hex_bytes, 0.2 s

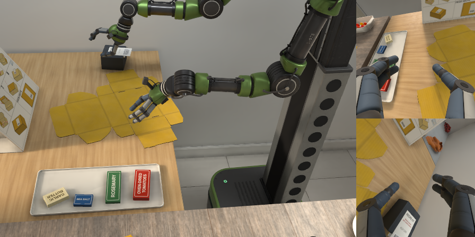R -314 904 1572, -81 59 7, -52 -76 39, 69, tips 0 -43 145, 12 43 147, -12 43 147. L -118 928 1137, -76 59 -26, -14 25 96, 70, tips 0 44 146, 12 -43 146, -12 -43 146. Base. Camera 1096, 3 64 77, 100 -5 0

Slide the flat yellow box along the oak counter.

8037F28098008008007328008008008008008008008008007ED7FE80E800800800710800800800800800800800800800800800800
